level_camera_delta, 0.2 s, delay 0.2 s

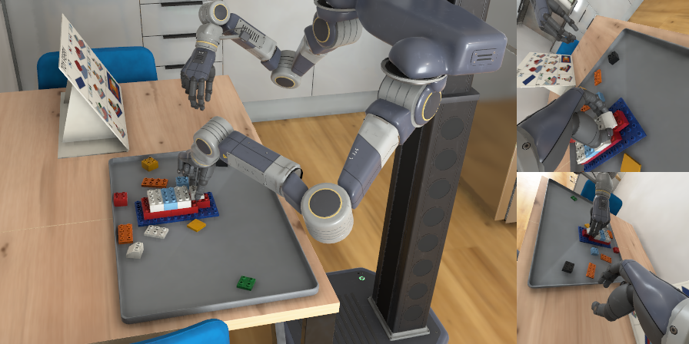R -133 765 1545, 0 100 0, -36 0 -93, 36, tips 15 21 124, 23 73 126, 6 72 126, -10 40 66, -21 39 60. L -129 854 1245, -20 98 -5, 22 0 -98, 26, tips 15 -25 124, 23 -67 125, 7 -66 125, -10 -43 56, -22 -42 51. Base. Camera 907, 1 54 84, 100 -2 0

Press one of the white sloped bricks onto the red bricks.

R500500500500500500499t500500500i500500500m500500500r500500500l500500500 L500505499500501500485t503472490i499512496m499514494r500500500l500500500 B500500500
